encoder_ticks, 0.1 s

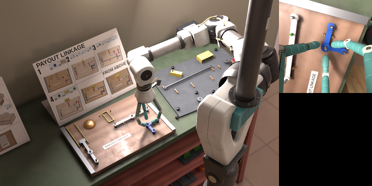R joints 68 40 -86 105 -108 87 97, 426 -106 57, -3 -3 -100, -84 54 1, 29, tips 0 -20 200, 18 10 200, -18 11 200. Torso joints 469. Base. Camera -371 800 1395, 49 -53 -70, -76 -65 -4
2824,2509,1072,3242,815,3038,3157,29,0,-20,200,18,10,200,-18,11,200,469,0,0,2048

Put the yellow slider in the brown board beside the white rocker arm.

2855,2567,1097,3268,852,3061,3126,32,0,-22,200,19,11,200,-20,11,200,469,0,0,2048
